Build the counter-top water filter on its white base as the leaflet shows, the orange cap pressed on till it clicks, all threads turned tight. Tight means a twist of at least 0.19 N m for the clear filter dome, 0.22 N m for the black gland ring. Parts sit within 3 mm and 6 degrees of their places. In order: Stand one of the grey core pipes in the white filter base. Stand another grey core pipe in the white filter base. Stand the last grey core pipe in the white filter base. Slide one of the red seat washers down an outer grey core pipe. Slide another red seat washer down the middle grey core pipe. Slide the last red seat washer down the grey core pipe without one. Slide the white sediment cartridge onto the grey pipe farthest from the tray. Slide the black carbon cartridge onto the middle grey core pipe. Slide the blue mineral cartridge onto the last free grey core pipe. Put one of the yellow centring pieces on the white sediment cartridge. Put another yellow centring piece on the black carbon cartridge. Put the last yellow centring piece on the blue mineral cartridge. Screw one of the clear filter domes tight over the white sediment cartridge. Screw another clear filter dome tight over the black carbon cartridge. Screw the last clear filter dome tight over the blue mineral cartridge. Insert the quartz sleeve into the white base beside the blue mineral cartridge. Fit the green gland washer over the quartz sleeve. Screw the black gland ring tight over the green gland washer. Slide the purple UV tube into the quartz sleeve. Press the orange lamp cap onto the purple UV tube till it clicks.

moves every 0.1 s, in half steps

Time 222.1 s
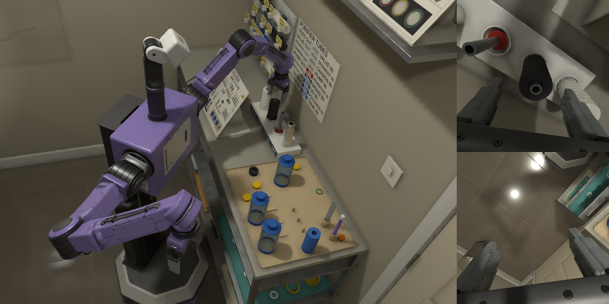C546 R482742386500600500540500592094e408726386 L576792638500600500435500576080e523694593

L527458412
L535478381500502500496
L542490360500502500500
L543494352
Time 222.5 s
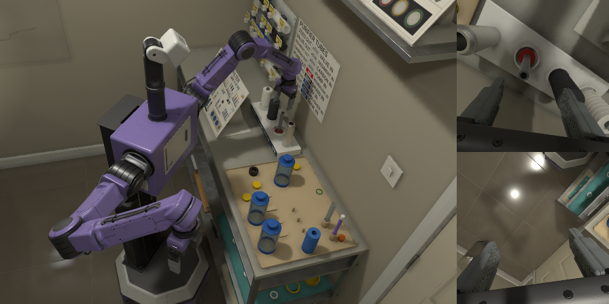C546 R482742386500600500540500592094e408726386 L583788616500600501436499577076e522689581

L544494348500502500500
L541496349
L541496358497504501500
L537496369
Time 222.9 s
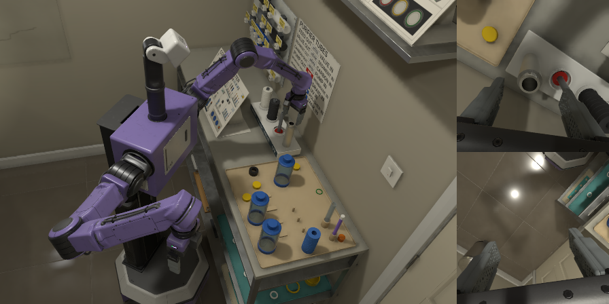C546 R482742386500600500540500592094e408726386 L590787589500600501437499578076e523688566

L531496392
L524496420
L513498454
hold
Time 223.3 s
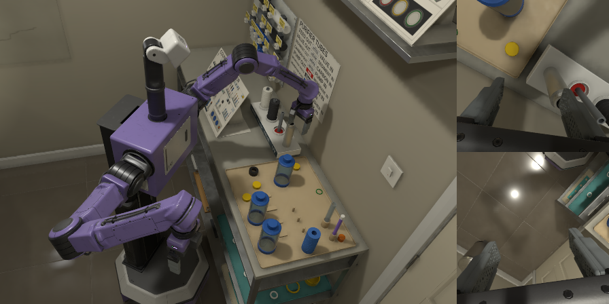C546 R482742385500600500540500592094e408726386 L594787576499600500438499578076e524689559

hold
hold
hold
B500500499
